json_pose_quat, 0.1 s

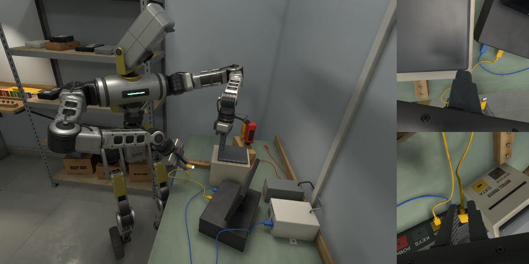R 360 123 127, 10 61 -79, -63 65 42, 15. L 403 273 206, 7 -9 -99, 62 -78 12, 0. Base. Camera 1020 -239 697, -75 47 -47, 51 86 5
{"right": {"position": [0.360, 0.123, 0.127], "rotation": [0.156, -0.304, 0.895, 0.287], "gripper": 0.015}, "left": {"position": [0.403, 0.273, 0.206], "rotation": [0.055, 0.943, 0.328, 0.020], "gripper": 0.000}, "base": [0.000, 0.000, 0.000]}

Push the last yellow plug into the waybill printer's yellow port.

{"right": {"position": [0.331, 0.163, 0.091], "rotation": [0.195, -0.361, 0.891, 0.195], "gripper": 0.000}, "left": {"position": [0.403, 0.301, 0.184], "rotation": [0.001, 0.944, 0.329, 0.001]}}
